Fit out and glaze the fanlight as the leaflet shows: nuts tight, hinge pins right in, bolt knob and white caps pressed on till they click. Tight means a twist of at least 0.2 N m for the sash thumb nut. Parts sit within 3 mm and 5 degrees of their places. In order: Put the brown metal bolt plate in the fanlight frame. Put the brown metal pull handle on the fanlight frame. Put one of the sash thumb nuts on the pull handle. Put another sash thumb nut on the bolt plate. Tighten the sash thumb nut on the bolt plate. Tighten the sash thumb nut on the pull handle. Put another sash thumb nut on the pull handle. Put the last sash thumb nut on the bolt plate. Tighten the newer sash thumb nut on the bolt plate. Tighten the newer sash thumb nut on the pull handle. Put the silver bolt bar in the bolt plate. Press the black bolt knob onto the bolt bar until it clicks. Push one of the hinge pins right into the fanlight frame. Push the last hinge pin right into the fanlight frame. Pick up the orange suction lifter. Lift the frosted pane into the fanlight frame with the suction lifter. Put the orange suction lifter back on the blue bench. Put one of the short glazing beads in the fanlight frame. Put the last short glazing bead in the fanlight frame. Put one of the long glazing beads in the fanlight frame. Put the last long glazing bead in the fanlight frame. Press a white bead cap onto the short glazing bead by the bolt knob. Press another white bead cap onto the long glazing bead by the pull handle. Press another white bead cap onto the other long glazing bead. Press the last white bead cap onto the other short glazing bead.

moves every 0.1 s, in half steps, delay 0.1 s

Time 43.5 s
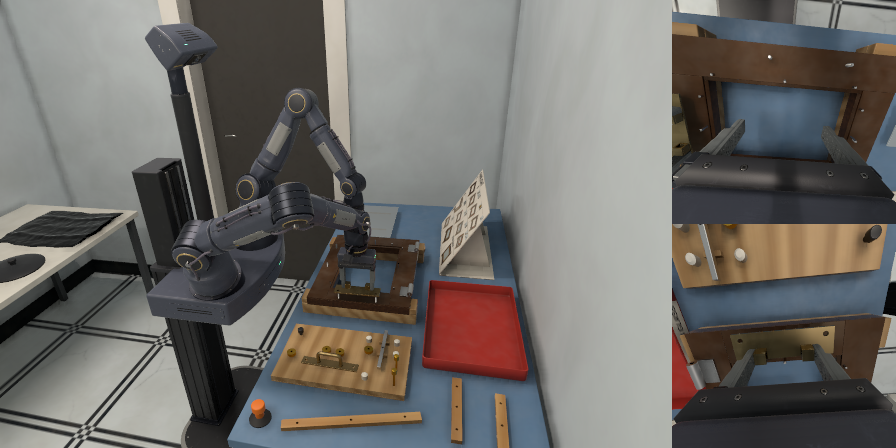C527 R509705535499600500403499523080e471606480 L509694583500600500523500597110e469573609

R498508502498502500500e506512501
R498508500
R498508500500500500500
R498508500
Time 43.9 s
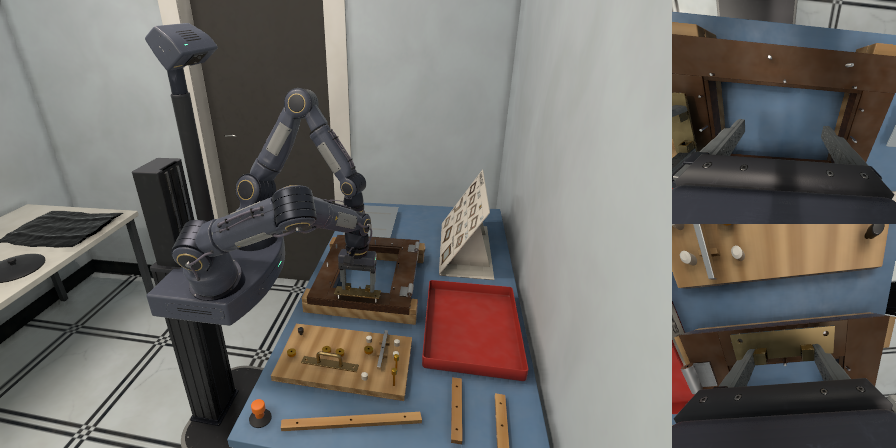C527 R509707535499600499403500524080e472608480 L509694583500600500523500597110e469573609

R498510500
R498508500
R498508500
R498508500
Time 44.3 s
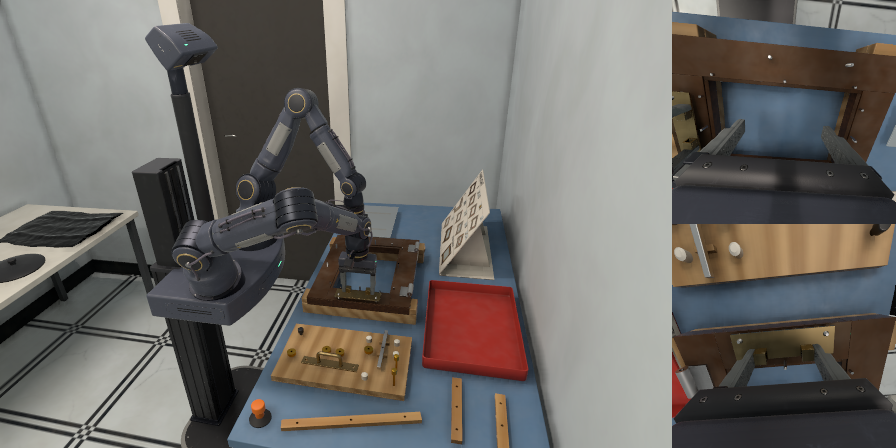C527 R509709535499600499403500524080e472609480 L509694583500600500523500597110e469573609

R498510500
R498508500
R498508500
R498512500
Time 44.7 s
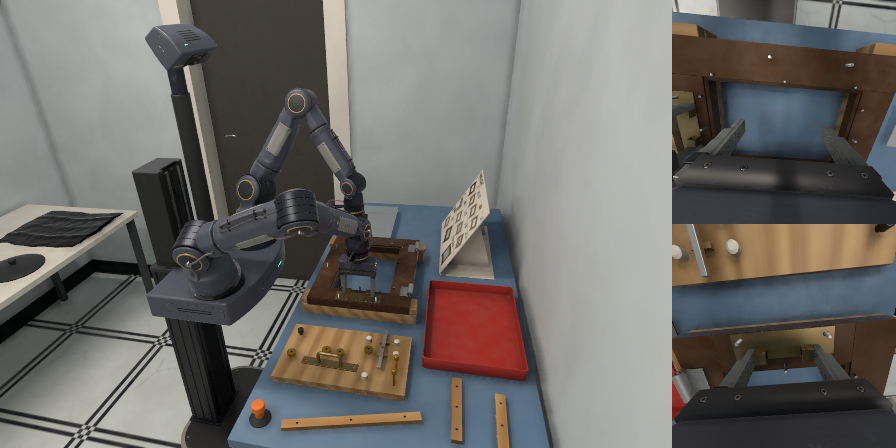C527 R509711535499600499403500524080e473610480 L509694583500600500523500597110e469573609

R498498500
hold
hold
hold
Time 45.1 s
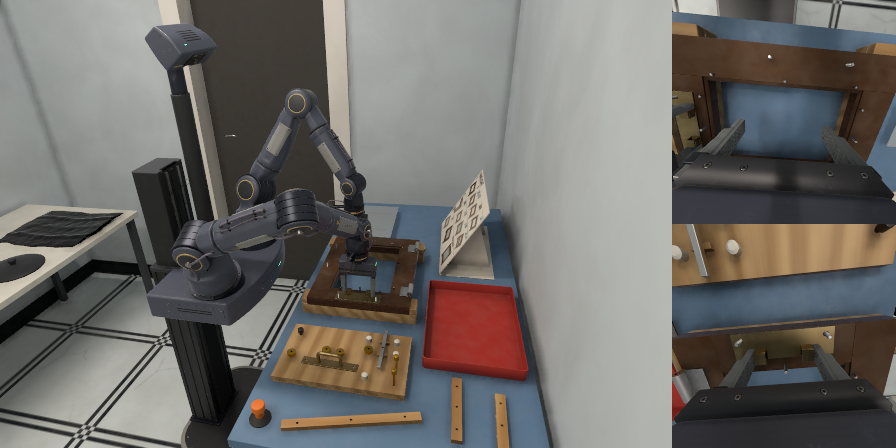C527 R509711535499600499403500524080e473610481 L509695583500600500523500597110e469573609

hold
hold
R498498500500500500514
R498498500500500500512
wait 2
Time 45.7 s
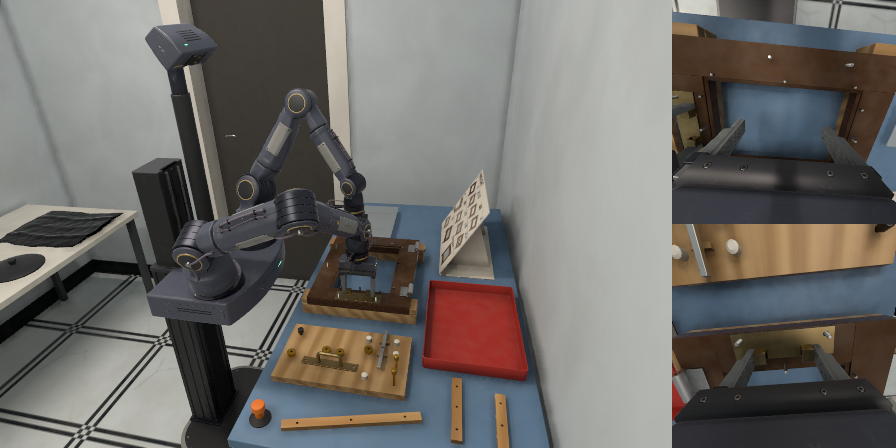C527 R509711535499600499403500524085e473610481 L509694583500600500523500597110e469573609

hold
hold
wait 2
R496476499
R495454495 L497498495500500500460
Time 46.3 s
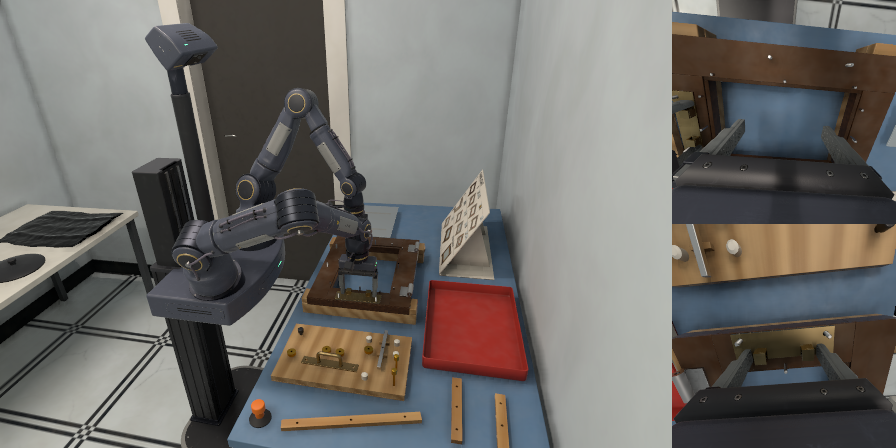C527 R509710535499600499403499524092e472609480 L509694583500600500523500597110e469573609

R482440473500506500500 L493502479500500500460
R467444442500512500500 L487506455500500500460
R455460418500518500500 L482508426
R446480408500524500500e438464435 L479510405500502500460
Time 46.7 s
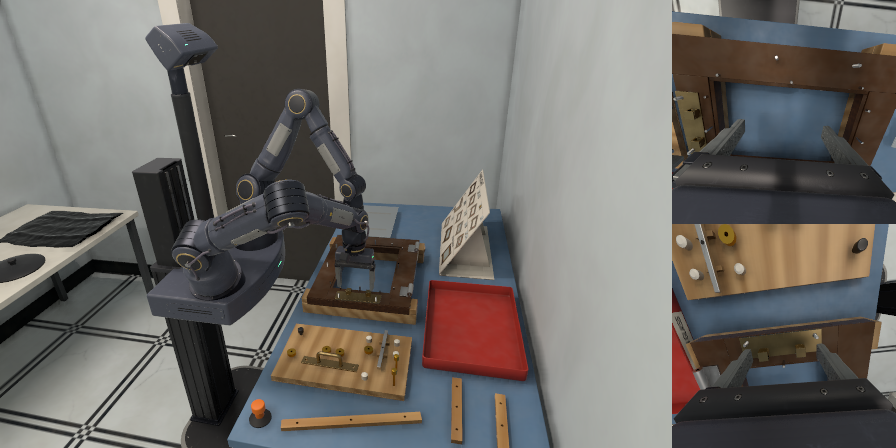C527 R505699527500600499404500529092e463599472 L507695577500600500523500597100e470574603

R445492404500524500500 L476514397500502500460
R446496406500522500500 L476514399500500498460
R446496406500522500500 L476512399498500498460
R446496406500524500500 L476512399498502500460
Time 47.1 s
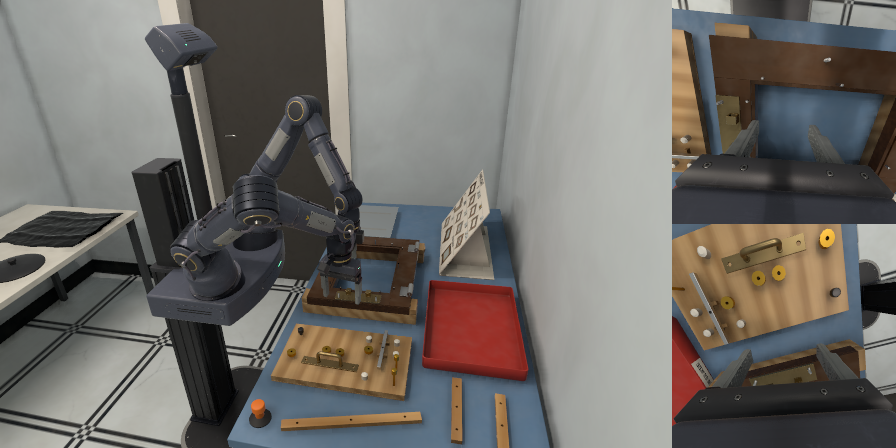C527 R493697507500600499411500545092e448592460 L503698555500600501524499597070e472577587

R444494406500524502500 L476514399500502500460
R446496406500522502500e425478466 L476514399
R446496406500522500500e424480469 L476514399
R444496406500524500500 L476514397498500500466
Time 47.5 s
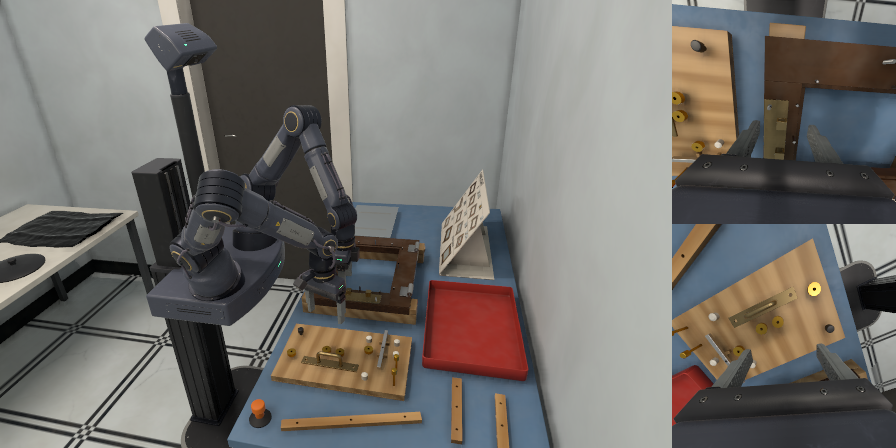C527 R482697486500600500420500560092e431586453 L498702533500600501525499597053e471582571

R444494406500524500500 L476514397
R446496406500522500500 L476514397498502500500
R446496406500522500500 L478514399
R446496406498524500500 L478514399
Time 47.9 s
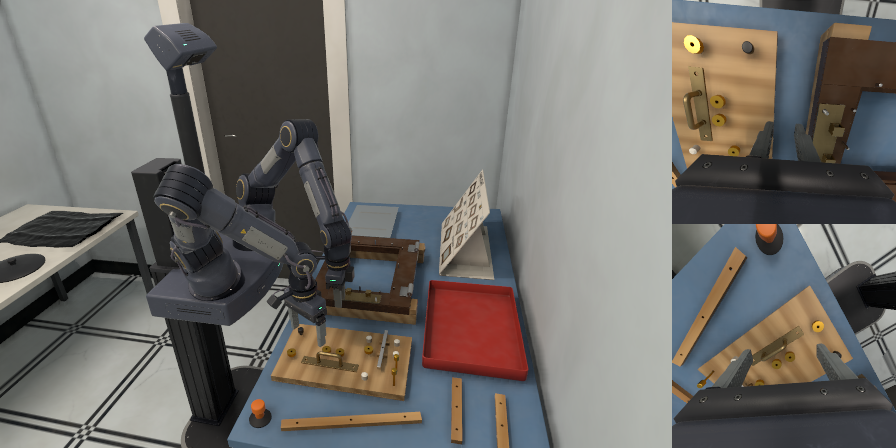C527 R471696466500600501431499572092e416581451 L493705510500600500525500597030e469590557

R446494406498524500500 L476514399
R446494406500522500500 L476514397498500500506
R446496408500522500500 L478512399
R449496415498520500500e462502496 L478512407498502500500
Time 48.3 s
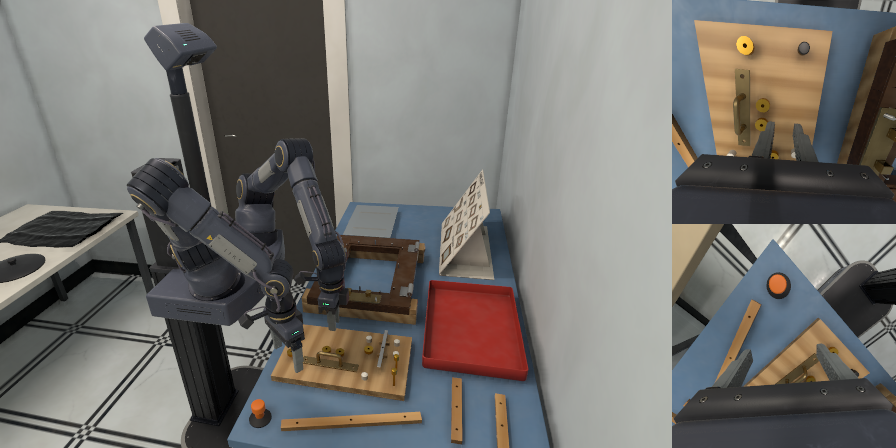C527 R460695446500600501444500583092e406579452 L489708488500600500525500597026e465602543

R459494431498518500500 L482510426
R469496451500512500500 L486506447
R484496475500506502500 L494502475
L497500493
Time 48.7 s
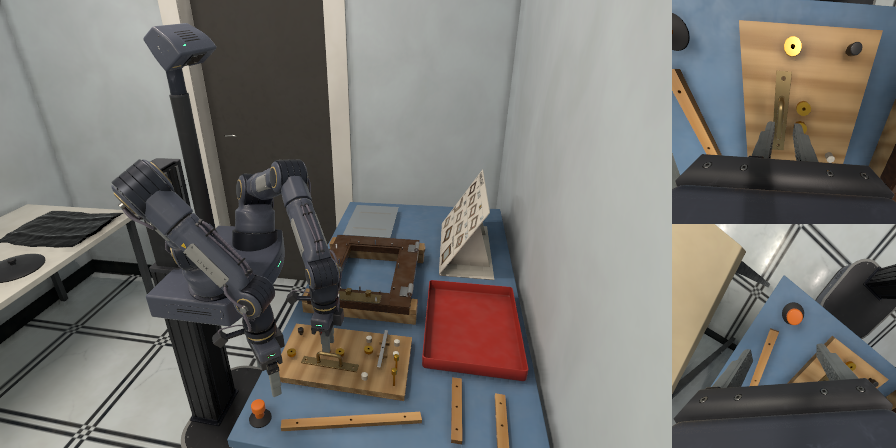C527 R452695432500600501454500589092e401580451 L486710474500600500526500597026e462611537

hold
hold
hold
hold
hold
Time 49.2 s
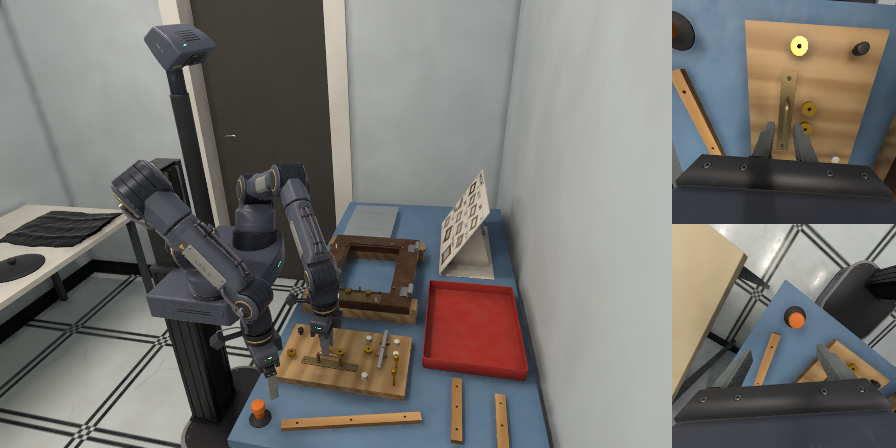C527 R452695432500600500454500589092e401580451 L486710473500600500526500597026e462610537

hold
hold
R499498504 L501498504
hold
R499498504 L499498504
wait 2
L499514504
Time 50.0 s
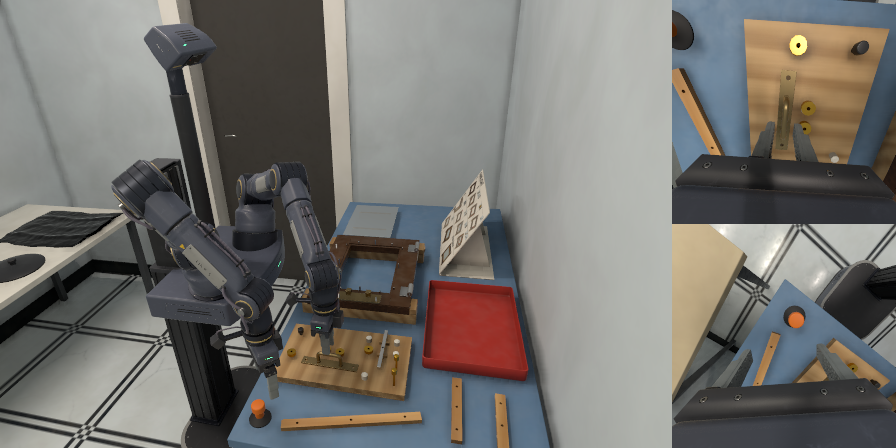C527 R452695432500600500454500589092e401580451 L486710474500600500526500597026e462610537

L501530504
L501536504
L501530504
L499518504
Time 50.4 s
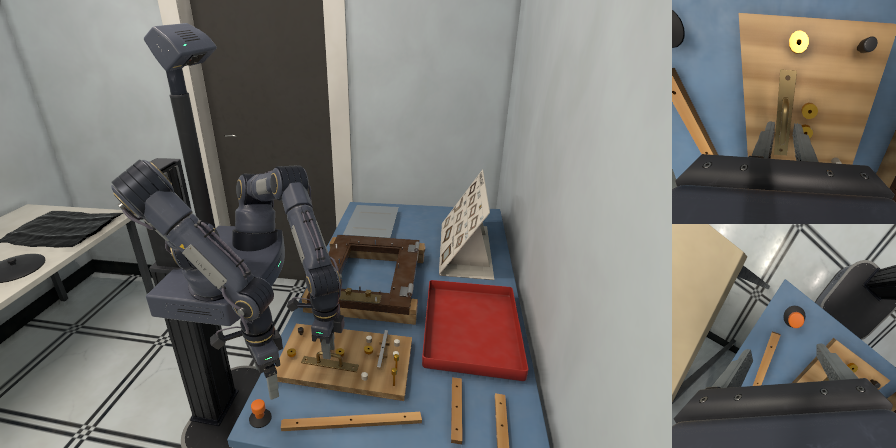C527 R452695432500600500454500589092e401580451 L486716474500600500526500597026e463614535

hold
hold
L500498502500500500474
hold
